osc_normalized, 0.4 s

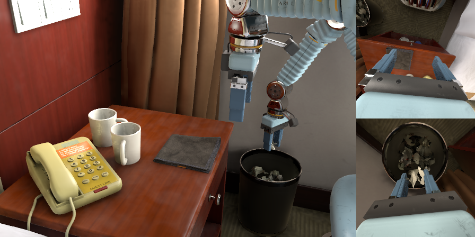R 382 -467 352, -1 0 -100, 58 82 0, 42. L 451 7 701, 0 0 -100, 0 100 0, 94. Camera 364 702 1007, 28 -85 -44, -95 -32 1

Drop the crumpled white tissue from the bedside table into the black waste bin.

[-0.007, -0.023, -0.426, -0.003, 0.002, 0.000, 0.20, 0.000, 0.000, 0.000, 0.000, 0.000, 0.000, -1.00]
